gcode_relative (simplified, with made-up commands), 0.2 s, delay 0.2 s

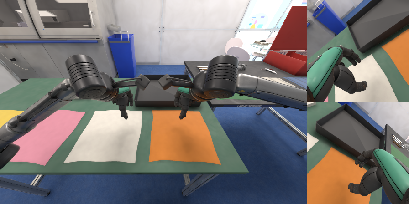R 474 -105 107, 1 5 -100, 100 -1 0, 52, tips 15 13 124, 24 80 125, 7 80 125, -10 40 66, -22 39 60. L 472 100 110, 1 -5 -100, -100 0 -1, 52, tips 15 -13 124, 24 -80 125, 6 -80 125, -10 -40 66, -21 -39 60. Base. Head 0 28. Camera 191 -1 394, 75 0 -66, 0 -100 0

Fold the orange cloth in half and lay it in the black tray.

T1 G91 G1 X0.0 Y0.0 Z0.0 A0.0 B0.0 C0.0 S51.8
T2 G91 G1 X0.0 Y0.0 Z0.0 A0.0 B0.0 C0.0 S52.4
M100 (base) -7.3 -33.8 0.0
